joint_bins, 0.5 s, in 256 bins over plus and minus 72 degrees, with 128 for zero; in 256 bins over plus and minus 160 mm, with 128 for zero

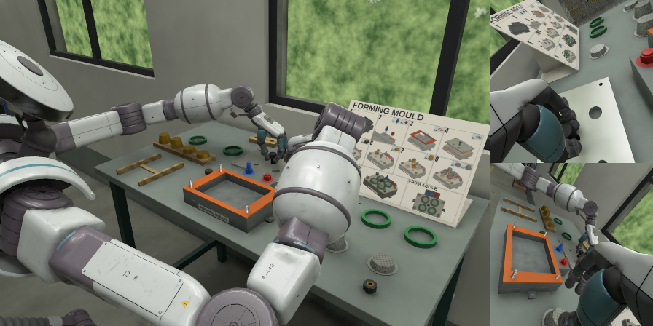R joints 103 73 -44 102 116 -76 -36, 683 -373 1034, 8 16 -98, 43 89 17, 41, tips 21 27 153, 34 89 154, 9 89 154. L joints 119 25 -73 72 89 -65 -15, 919 -12 901, 0 0 -100, -51 86 0, 14, tips 22 -43 153, 33 -77 154, 9 -77 154. Torso joints 280. Base. Camera 37 -964 1511, 56 70 -44, 78 -63 -3

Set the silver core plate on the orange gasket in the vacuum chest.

128 128 128 128 128 128 128 90 128 128 128 128 128 128 128 128 128 133 127 131 129 129 122 131 0 128 128 128 128 128 128 128 128 128 128 128 128 128
